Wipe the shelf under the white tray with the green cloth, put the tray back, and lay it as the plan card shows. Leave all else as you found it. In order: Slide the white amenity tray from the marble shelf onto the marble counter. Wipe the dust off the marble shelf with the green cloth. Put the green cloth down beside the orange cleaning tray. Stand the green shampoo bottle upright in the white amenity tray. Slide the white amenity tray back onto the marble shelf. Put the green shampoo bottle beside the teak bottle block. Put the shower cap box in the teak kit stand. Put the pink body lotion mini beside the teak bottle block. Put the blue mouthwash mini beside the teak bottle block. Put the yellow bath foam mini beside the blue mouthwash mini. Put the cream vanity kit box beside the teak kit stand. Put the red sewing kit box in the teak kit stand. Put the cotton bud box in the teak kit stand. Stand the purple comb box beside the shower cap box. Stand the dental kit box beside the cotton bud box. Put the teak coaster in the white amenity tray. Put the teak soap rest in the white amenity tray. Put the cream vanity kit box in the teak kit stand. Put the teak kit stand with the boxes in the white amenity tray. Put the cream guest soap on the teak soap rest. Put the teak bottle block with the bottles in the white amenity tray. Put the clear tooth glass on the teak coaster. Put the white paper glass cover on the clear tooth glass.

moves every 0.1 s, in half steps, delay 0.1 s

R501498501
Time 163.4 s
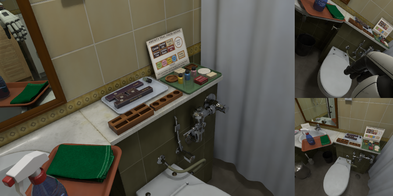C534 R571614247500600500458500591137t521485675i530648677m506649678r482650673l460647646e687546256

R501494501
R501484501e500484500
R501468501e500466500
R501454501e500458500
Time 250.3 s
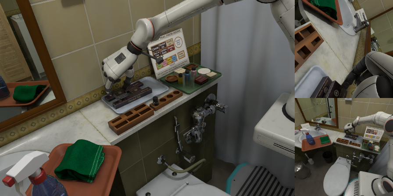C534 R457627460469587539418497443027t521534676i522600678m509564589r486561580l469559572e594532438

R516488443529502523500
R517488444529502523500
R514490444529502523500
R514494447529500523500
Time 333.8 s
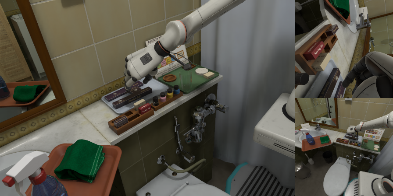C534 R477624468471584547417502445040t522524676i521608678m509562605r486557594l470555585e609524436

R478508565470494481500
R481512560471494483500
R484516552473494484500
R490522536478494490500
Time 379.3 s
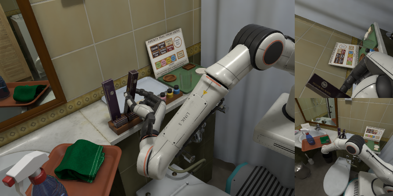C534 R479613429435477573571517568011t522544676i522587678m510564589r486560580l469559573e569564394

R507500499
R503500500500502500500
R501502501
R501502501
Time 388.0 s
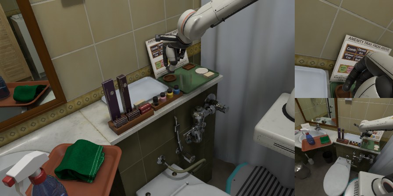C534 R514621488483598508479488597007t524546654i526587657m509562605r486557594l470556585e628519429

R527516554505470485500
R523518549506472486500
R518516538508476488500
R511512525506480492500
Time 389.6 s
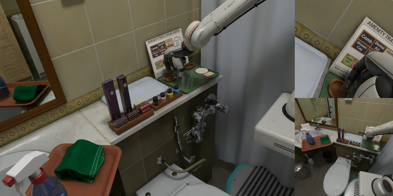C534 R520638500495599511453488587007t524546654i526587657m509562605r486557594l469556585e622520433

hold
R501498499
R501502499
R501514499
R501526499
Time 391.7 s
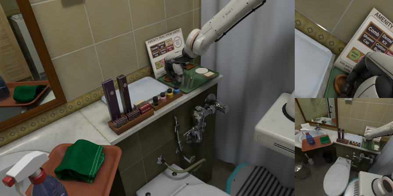C534 R520645500494599511452488587000t525555655i526578656m509562605r486557594l469556585e619521435

Rt500501499i500496499m500500499r500500498l501500498
Rt500502498m500500496r500500496l501500496
Rt501503498i501496498m500500495r500500496
Rt501504498i501495498m500500495r500500496l500500496
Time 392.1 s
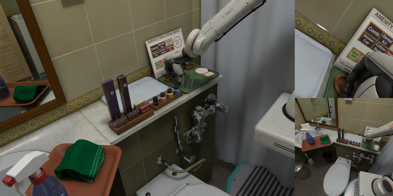C534 R520644500494599511452488587000t524554654i526577657m509562602r486557590l470556581e619521435

Rt501505498m500500495r500500496l500501496
Ri501494498m500500496r500500496
Rt501506497i501494497m500500496r500501496l501501497
Rt501507497i501493496m500500496r500501496l501501497
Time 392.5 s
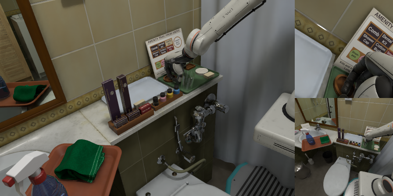C534 R520644500494599511452488587000t525554654i526577657m509562596r486557585l470557577e619521435

Rm500500496r500501496l500501497
Rm500501496l500501497
Rr499502498l500501498
Rm500502498r499502498
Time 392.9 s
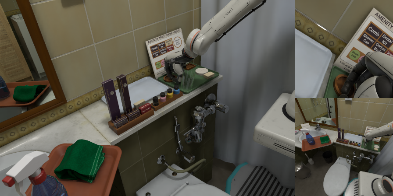C534 R520644500494599511452488587000t525554654i526577657m510563591r486559581l469559573e619521435

hold
R501498499m500501499r500502498l500501499
R503484500
R499466499
R484456488500498500500
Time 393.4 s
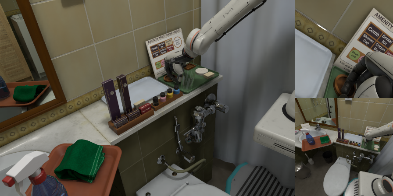C534 R520642500494599511452488587000t525554654i526577657m510564589r486561579l469560572e621521434

R464458475500494500500
R442468466500488500500
R427484461500484500500
R417500467500484500500
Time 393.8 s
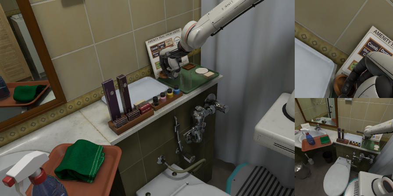C534 R510635494493599511447487584000t525554654i526577657m510564589r486561579l469560572e618521433

R419512481499486501500
R432522505499488501500
R452528522500492503500
R475530523
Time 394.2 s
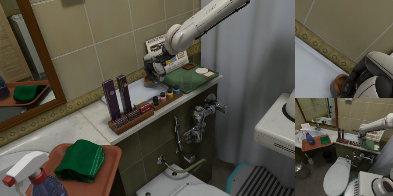C534 R493639492494599510439488578000t525554654i526577657m510564589r486561579l469560572e606526437

R491526514
R500516506
R504504502500498503500
hold
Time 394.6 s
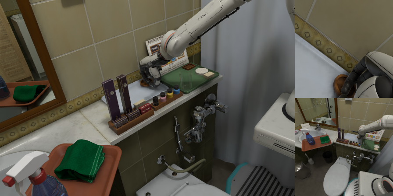C534 R491644493492599509438488578000t525554654i526577657m510564589r486561579l469560572e603527438

hold
hold
R501498501
R501498501499502501500
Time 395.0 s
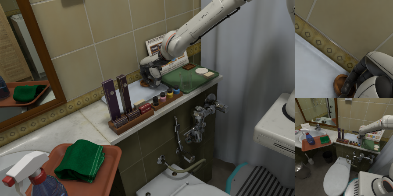C534 R491643493492599509438488577000t525554654i526577657m510564589r486561579l469560572e603527438

R501500501
R501500501
R501500501
hold
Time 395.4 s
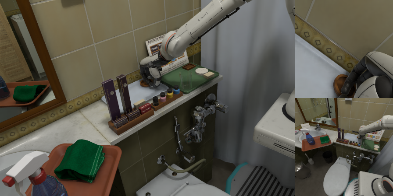C534 R491644494492599509439488578000t525554654i526577657m510564589r486561579l469560572e603527438

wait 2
Rt500504498i501496498
Rt500501500i500499500
Rt500499500i500501500
Rt500498500i500502500
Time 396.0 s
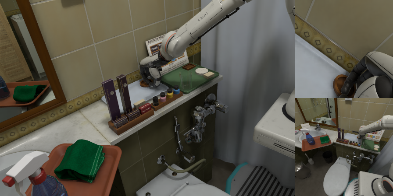C534 R491644494492599509439488578000t524554655i526577657m510564589r486561579l469560572e603527438

Rt500497500i500503500
Rt500495500i499506500m500498506r500499502l500499502
Rt500497500m500497510r500497509l501497507
Rm499498511r500498506l502495507
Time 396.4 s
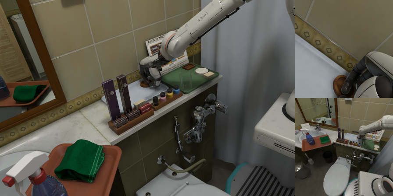C534 R491644494492599509439488578001t524550655i526582657m510563593r486560581l469559573e603527438

Rm499500507r500499504l500499505
Rm499501505r500497505l500500504
R503490500m500500503l501500505
R504478499m500500503r500499504l501499504
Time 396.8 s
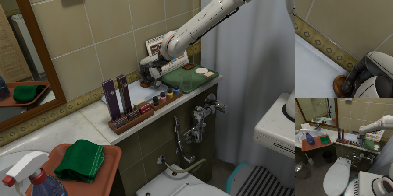C534 R491644494492599509439488578002t524549655i525584657m509561603r486556589l469556581e603527438

R504464499r500501502
R504456499r500501502
R504464499m500501501
hold
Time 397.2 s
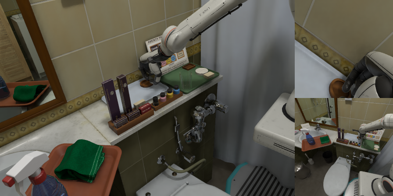C534 R491636494491599509439488578002t524550655i525584657m509561605r486557593l470555584e607525437

R501496499
hold
hold
R508490500503496503500t500494500i499505499
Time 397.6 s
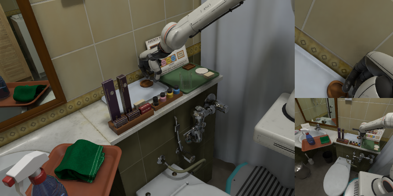C534 R491635493492599509439488578003t524550655i525584657m509562605r486557593l470555584e607525437

R515480502505490503500t500489501i499511500
R528476507508484503500t499484502i498515500
R539480511513478502500t498487502i498513502
R554482516515472502500
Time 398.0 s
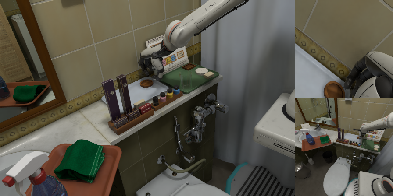C534 R495632495489598513432483571023t524536656i524598657m509562605r486557593l470555584e614523435

R563482519515470502500
R567484521513470502500t500499500
R568488522511472498500
R572490527512470495500
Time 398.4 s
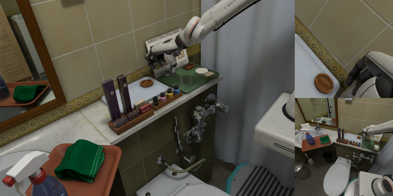C534 R509628500484596522417474549031t523531657i523603658m509562605r486557593l470555584e627519432

R575492529510468493500
R573494531509472492500
R564498529506476489500
R559502527505478488500
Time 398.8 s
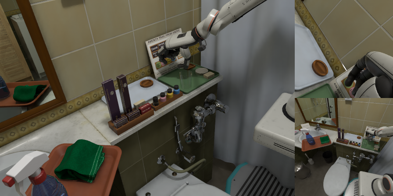C534 R523625506483595526408475529031t523531657i523603658m509562605r486557593l470555584e636518429

R562500533505476485500
R566498538505474479500
R564500542506474476500
R559502541503476473500
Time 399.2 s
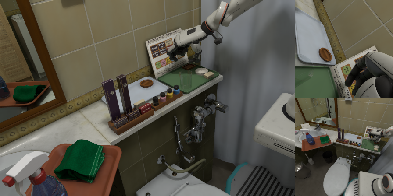C534 R538625514491595528401488507031t523531657i523603658m509562605r486557593l470555584e637518429

R553504544502478472500
R546506545499480472500
R534508544499482474500
R525512542500484476500
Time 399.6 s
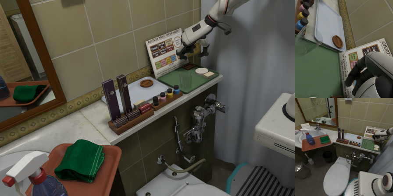C534 R549627523504596528401507491031t523531657i523603658m509562605r486557593l470555584e633519436

R512518535500488482500
R502522523499494490500
R499514511
R500504503501500499500
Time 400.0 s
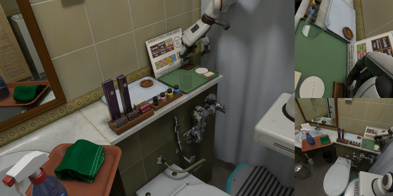C534 R551631528511595528403516485031t523531657i523603658m509562605r486557593l470555584e628521443

hold
hold
hold
hold
R500498500
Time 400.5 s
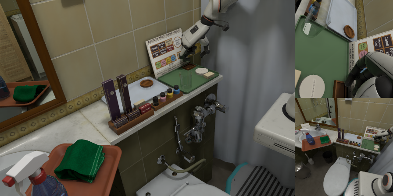C534 R551631529512595529403517485031t523531657i523603658m509562605r486557593l470555584e628521443

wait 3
R499512501
R498522504499500499500
R500524503
R499518499
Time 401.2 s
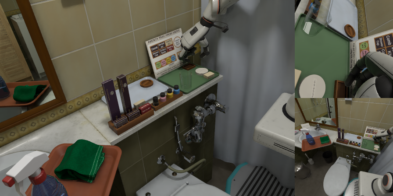C534 R550634529513595528403517485031t523531657i523603658m509562605r486557593l470555584e627521445

R498510486
R494502476
R492496470
R490498468
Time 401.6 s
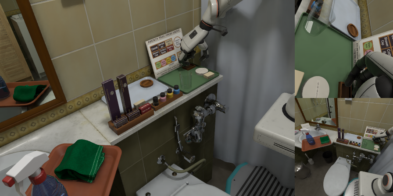C534 R549636526512595528403517485031t523531657i523603658m509562605r486557593l470555584e627521443

R492498470
R492498470
R492498470
R492498470500500500500
